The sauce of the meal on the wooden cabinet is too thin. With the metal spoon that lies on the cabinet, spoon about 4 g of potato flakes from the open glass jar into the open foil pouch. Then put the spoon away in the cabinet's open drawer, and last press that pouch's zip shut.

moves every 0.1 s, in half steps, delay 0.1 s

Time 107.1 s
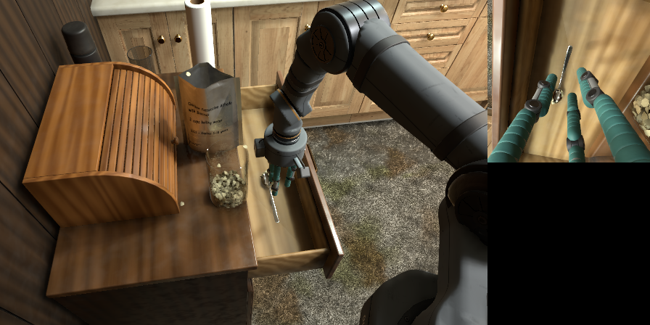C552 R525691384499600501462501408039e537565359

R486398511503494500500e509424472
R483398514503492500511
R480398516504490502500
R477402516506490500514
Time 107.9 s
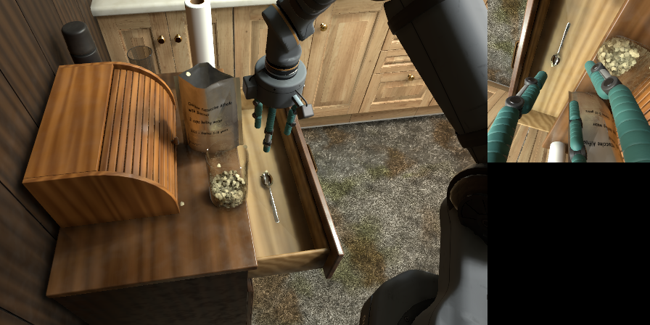C552 R516647390497600509473508404072e540533346

R451414535508488503500
R441424542508488503519
R432438547507488502500
R425450554507490502521
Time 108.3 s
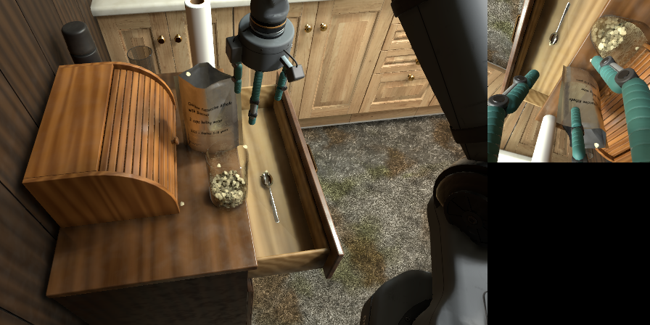C552 R504626399493599516483514402098e536527343

R419466557507492502500
R416478560507492502514e442546529
R418490558506492503500
R425500551506494503509
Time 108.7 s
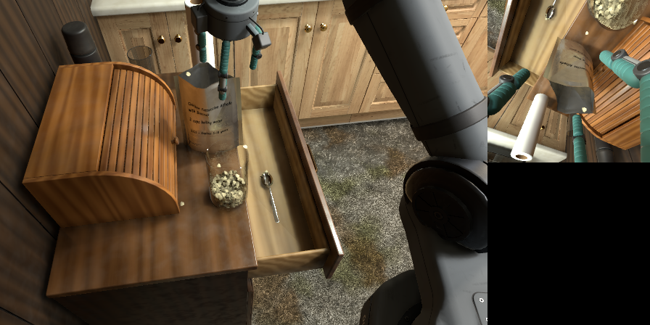C552 R489619409492598519489518402119e526533348

R444504539
R464502526504498502500
R485500514
hold
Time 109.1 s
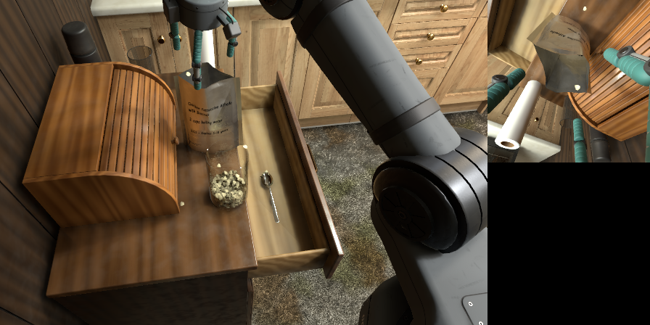C552 R476620418490597520492519402128e515544353

hold
R499500501
hold
hold
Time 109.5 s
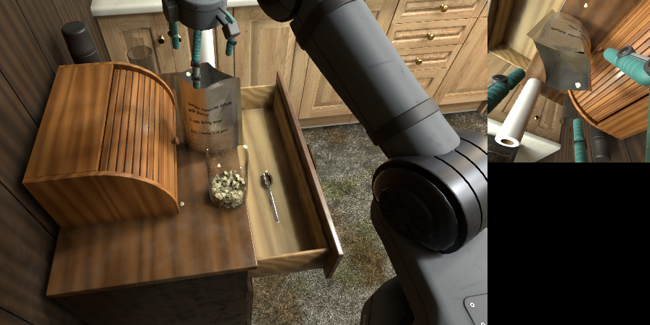C552 R476620419490597521492520402128e515544353

R500504500
R501510501
R500522503
R500532503
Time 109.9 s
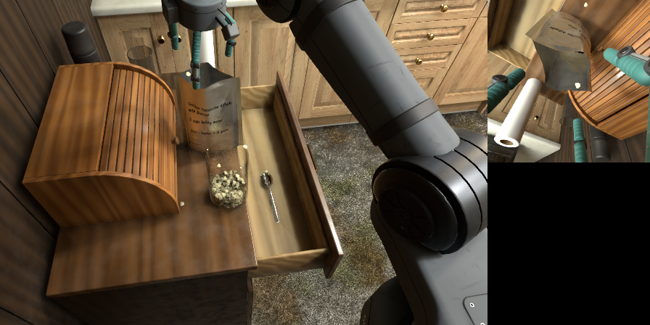C552 R476621419490597521492520402128e515545354

R500538503503500500500
R500540503
R501540501
R501540501
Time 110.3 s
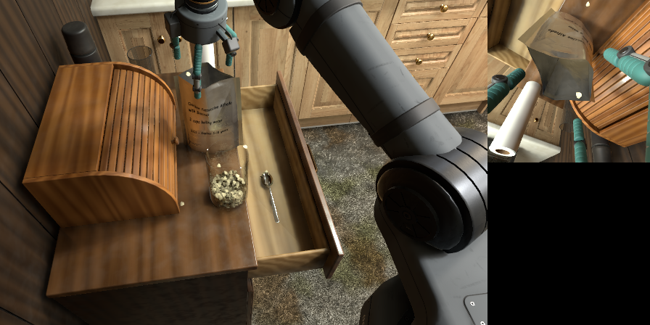C552 R476628419490597522492521403128e515547354

R501530501
R500520500
R499510499
hold
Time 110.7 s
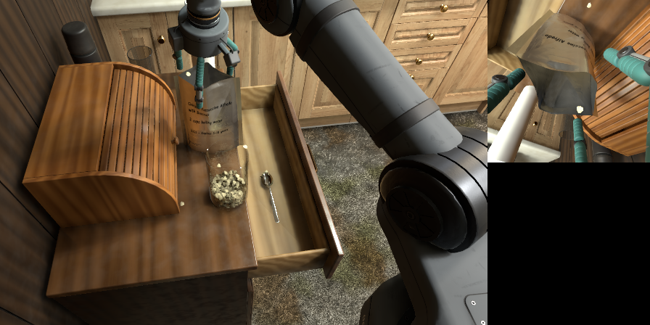C552 R476635420490597522492521403128e515550355

hold
R500498500500500500487
hold
R500500503
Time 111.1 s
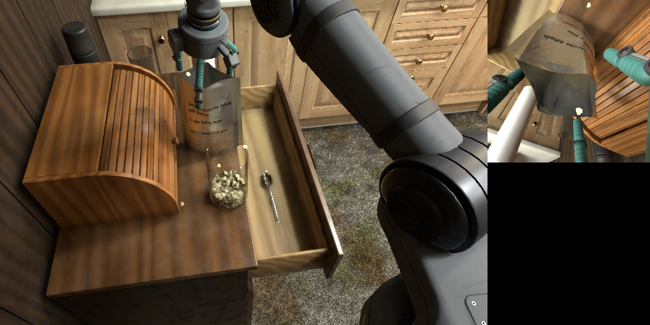C552 R476636419490597522492521403128e515550355

hold
R500500500
hold
R500500500500500500487
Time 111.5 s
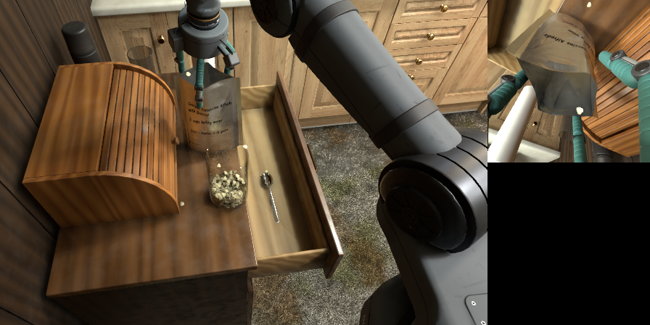C552 R476636420490597522492521403115e515550355

hold
R499500501
hold
R500498500
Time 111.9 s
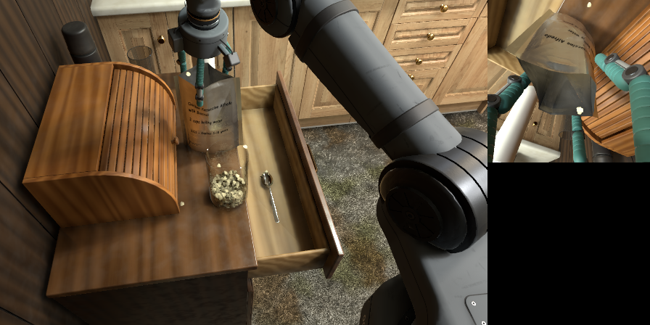C552 R476636420490597522492521403102e515550355

hold
R500500500500500500486
R501500501
R501498501500500500475
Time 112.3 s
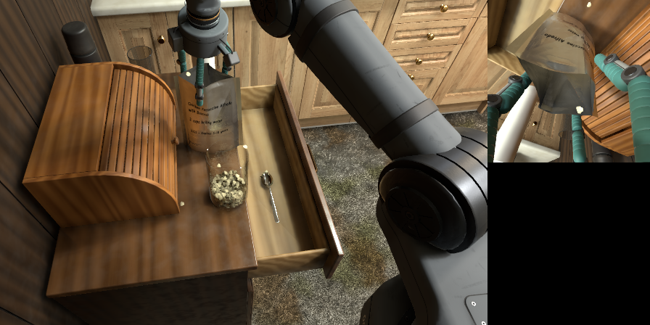C552 R476635420490597522492521403101e515550355

hold
R501498501500500500475
R501498501
R501496501500500500479
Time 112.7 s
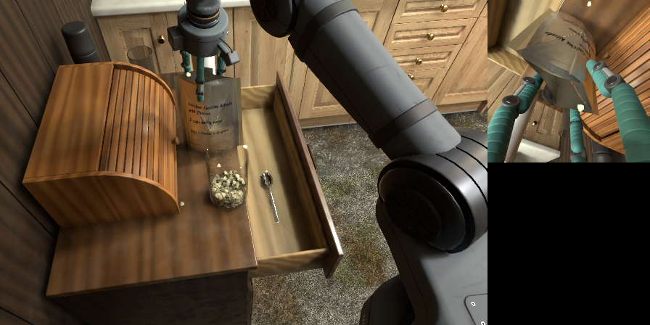C552 R476635420489597522492521403070e515550355

R501494501
R501494501500500500490
R499492501500500500490
R499494501500500500485
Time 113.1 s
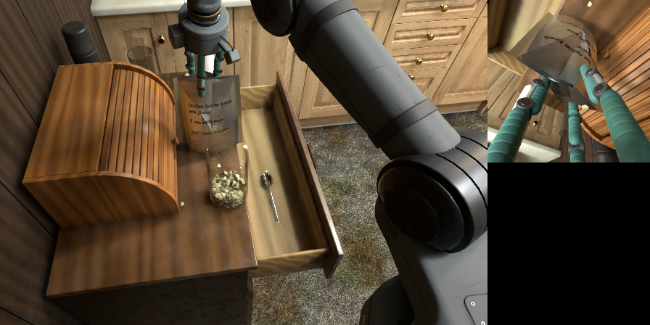C552 R476634420489597522492521403050e515550355

hold
hold
hold
R499500501500500500490
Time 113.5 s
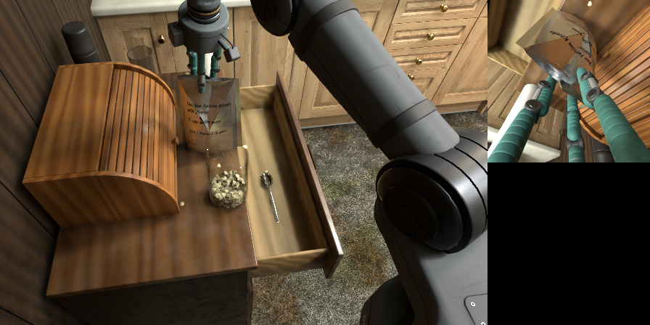C552 R476633420489597522492521403036e515550356

hold
hold
R500502500
hold
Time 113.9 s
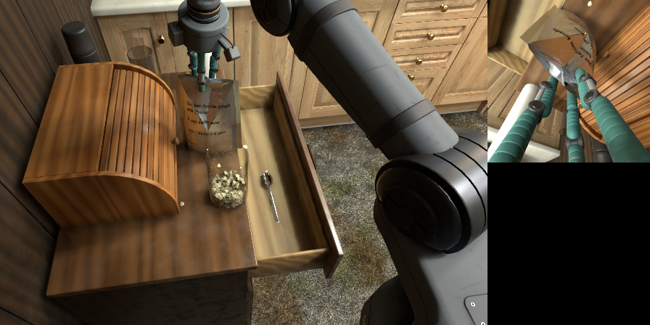C552 R476633421489597522492521402032e515550356

R500502500501500499492
hold
hold
hold
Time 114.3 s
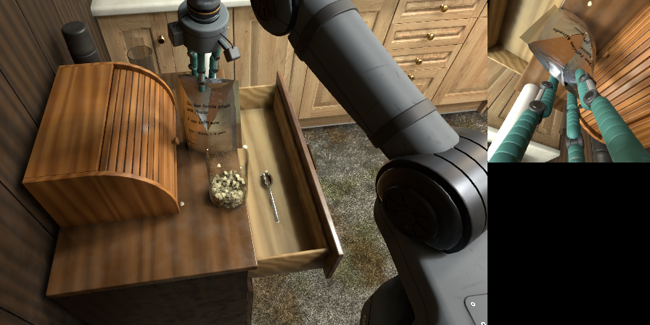C552 R476633420489597522492521403031e515550355

hold
hold
hold
hold
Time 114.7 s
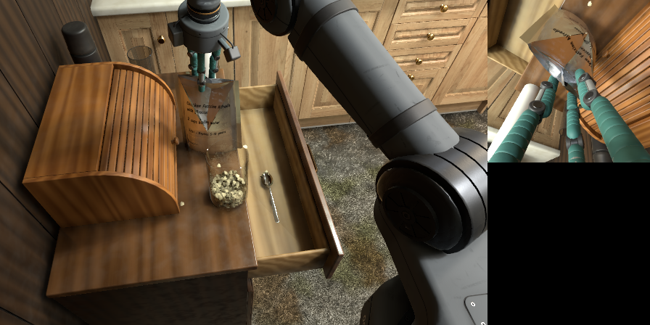C552 R476633420489597522492521403031e515550356

hold
hold
R500502500500500500539
hold
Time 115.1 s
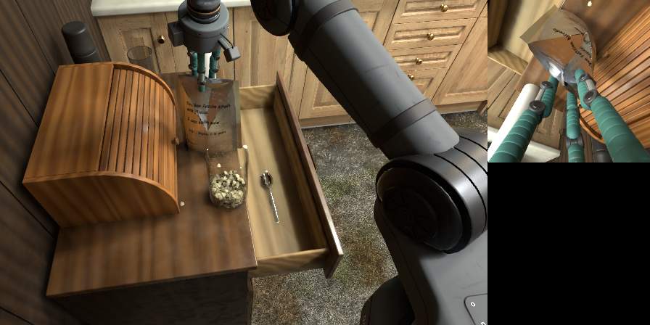C552 R476633420489597522492521403031e515550355

hold
hold
hold
hold
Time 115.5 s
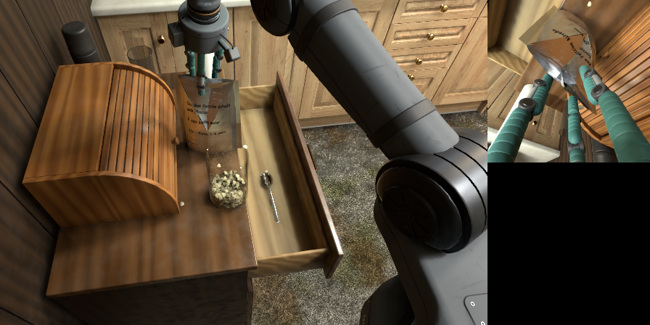C552 R476633420489597521492521402053e515550356

hold
hold
hold
R500494500
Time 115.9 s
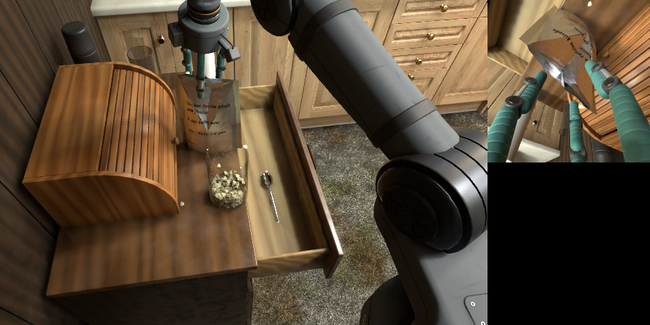C552 R476633420489597522492521403070e515550356

R500484500501500501514
R500464497506500503500e516474488
R504442493510500505534e529456475
R509426489517500509500
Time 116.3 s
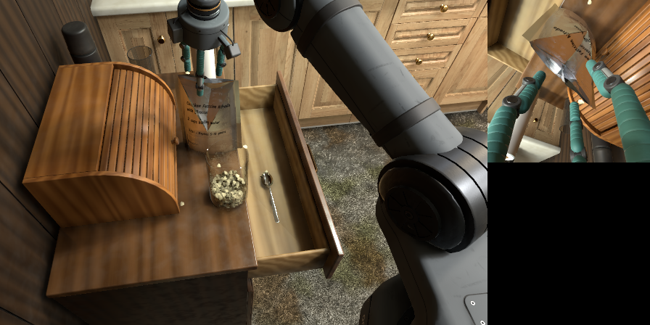C552 R476629420488596524492523403077e516547354

R510424485524500516537
R510432482528500518500
R510446482526498516526
R506462486521498513500
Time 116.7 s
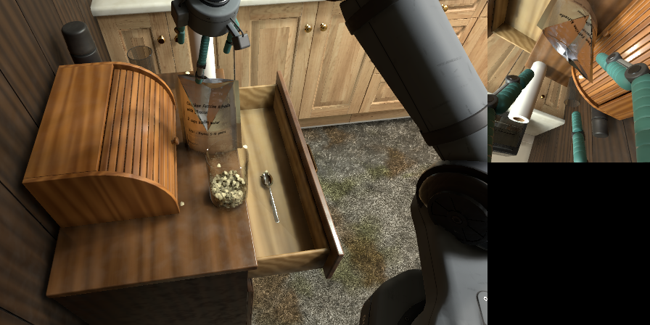C552 R478613417479589540489538408111e528531343

R503478492512500510500
R499492496505500506500
R499498499
hold
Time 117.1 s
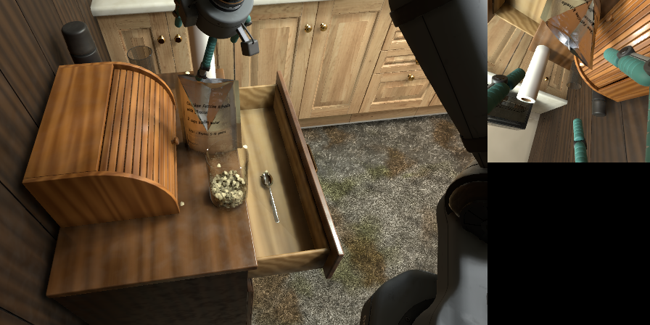C552 R479608415472582550486548413128e535526336

hold
hold
hold
hold
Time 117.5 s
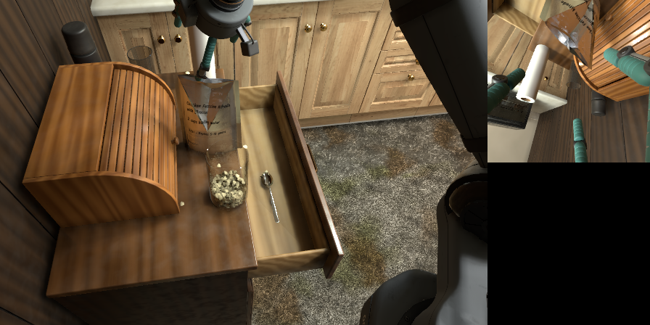C552 R479608415472582550486548413128e535526336

hold
hold
hold
hold
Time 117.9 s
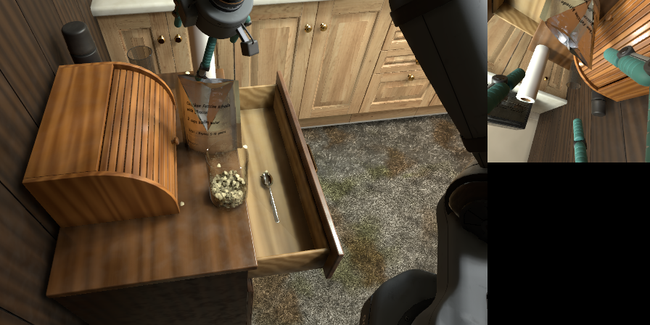C552 R479608415472582550486548413128e535526336

hold
hold
hold
hold
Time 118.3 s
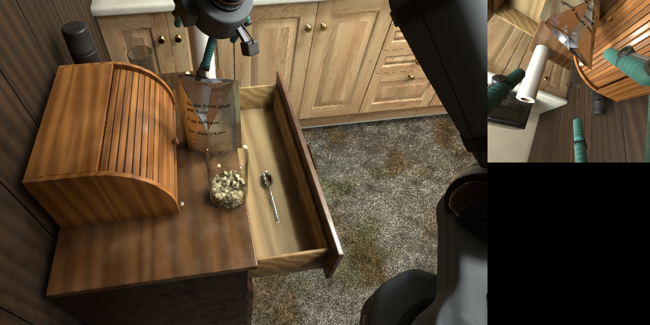C552 R479608415472582550486548413128e535526336

hold
hold
hold
hold
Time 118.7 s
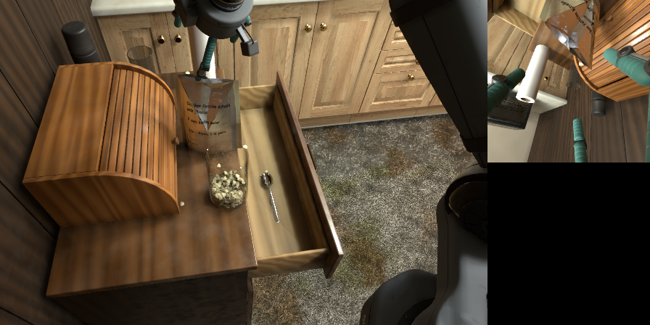C552 R479608415472582550486548413128e535526336

done
